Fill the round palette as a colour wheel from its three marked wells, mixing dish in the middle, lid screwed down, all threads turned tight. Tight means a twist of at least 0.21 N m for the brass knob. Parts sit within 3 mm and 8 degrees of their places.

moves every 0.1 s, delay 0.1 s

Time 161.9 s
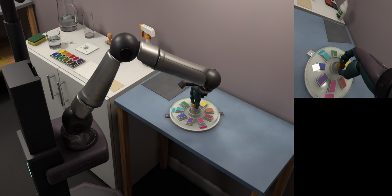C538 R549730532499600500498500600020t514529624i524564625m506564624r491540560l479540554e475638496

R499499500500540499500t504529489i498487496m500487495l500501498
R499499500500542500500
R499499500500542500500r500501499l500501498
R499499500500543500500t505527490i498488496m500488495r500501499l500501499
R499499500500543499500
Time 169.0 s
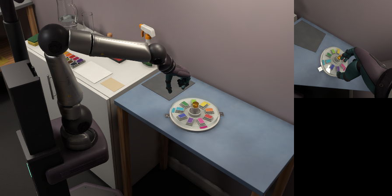C538 R525703524500600500583500556044t515517624i524576625m506576626r490540566l479539559e423625483

hold
hold
hold
R500500499
hold
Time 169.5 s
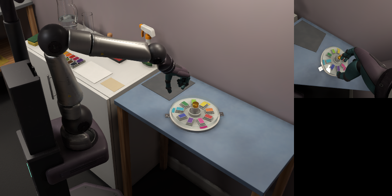C538 R525703524500600500583500556044t515517624i524576625m506576626r490540566l479539559e423625483

hold
R500500499
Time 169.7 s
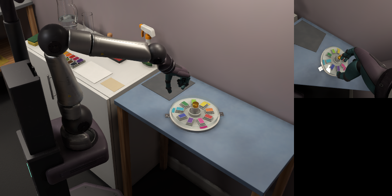C538 R525703524500600500583500556044t515517624i524576625m506576626r490540566l479539559e423625483

done
